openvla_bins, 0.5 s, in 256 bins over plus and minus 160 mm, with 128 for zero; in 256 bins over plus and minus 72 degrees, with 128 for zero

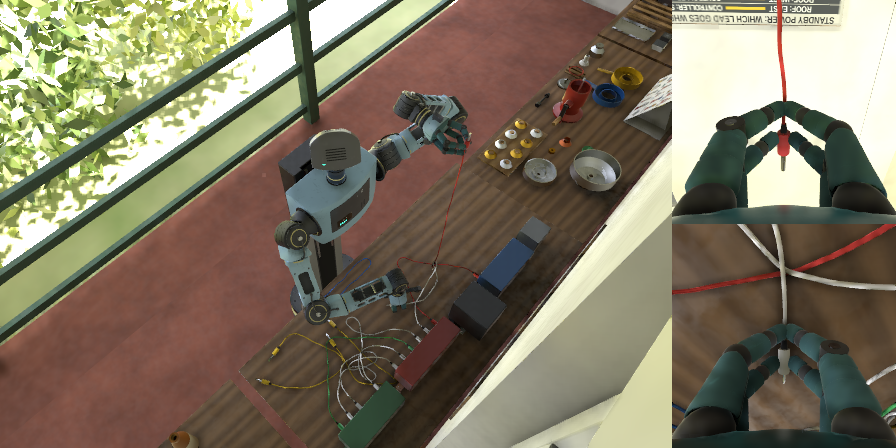R 243 316 1878, 12 52 85, 13 84 -53, 0, tips 19 -3 132, 19 7 134, -19 11 131, -19 -11 131. L 377 -229 1410, 71 64 -29, 70 -62 36, 0, tips 19 6 130, 19 -5 131, -19 -12 131, -19 12 131. Base. Camera 2594, -5 -53 -85

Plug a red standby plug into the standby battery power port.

71 111 114 126 108 96 0 128 128 128 128 128 128 128 128 128 128 128 128 114 136 75 115 139 122 0 128 128 128 128 128 128 128 128 128 128 128 128 128 128 128
